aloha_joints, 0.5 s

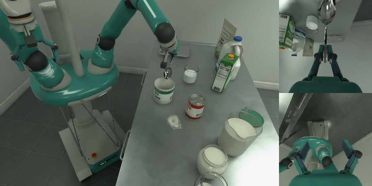R joints -22 8 82 -19 97 21, 399 -192 337, 0 0 -100, 0 -100 0, 96. L joints -5 29 81 -54 104 -47, 452 371 229, -35 62 -70, -87 -50 0, 10. Torso joints 523. Camera 1008 -213 667, -62 43 -66, 56 83 1
[-0.094, 0.515, 1.410, -0.945, 1.820, -0.824, 0.10, -0.385, 0.135, 1.436, -0.325, 1.701, 0.363, 1.00, 0.523]

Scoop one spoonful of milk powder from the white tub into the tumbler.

[-0.096, 0.523, 1.421, -0.954, 1.826, -0.811, 0.07, -0.384, 0.135, 1.436, -0.326, 1.700, 0.363, 1.00, 0.523]
